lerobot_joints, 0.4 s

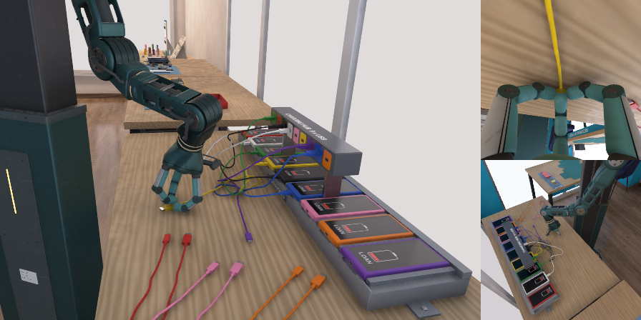R joints 105 14 65 13 -110 57, -25 -275 3, -30 20 -93, -88 -44 19, 11, tips 0 -17 137, 16 9 136, 5 -3 127. Torso joints 823. Base. Camera -693 -624 412, 90 25 -36, 28 -96 4
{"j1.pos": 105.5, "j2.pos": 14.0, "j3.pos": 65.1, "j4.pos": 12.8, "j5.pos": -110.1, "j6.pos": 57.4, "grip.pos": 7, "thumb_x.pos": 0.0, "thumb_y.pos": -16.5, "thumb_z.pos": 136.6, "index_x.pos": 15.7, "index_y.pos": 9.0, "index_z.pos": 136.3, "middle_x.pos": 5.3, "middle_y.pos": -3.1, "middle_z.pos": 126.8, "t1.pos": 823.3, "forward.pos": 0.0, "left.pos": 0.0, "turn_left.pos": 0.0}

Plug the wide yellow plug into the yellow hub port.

{"j1.pos": 105.5, "j2.pos": 13.7, "j3.pos": 66.3, "j4.pos": 12.9, "j5.pos": -111.1, "j6.pos": 57.6, "grip.pos": 0, "thumb_x.pos": 0.0, "thumb_y.pos": -5.6, "thumb_z.pos": 129.2, "index_x.pos": 1.0, "index_y.pos": 0.4, "index_z.pos": 125.7, "middle_x.pos": 5.5, "middle_y.pos": -3.4, "middle_z.pos": 127.0, "t1.pos": 823.2, "forward.pos": 0.0, "left.pos": 0.0, "turn_left.pos": 0.0}
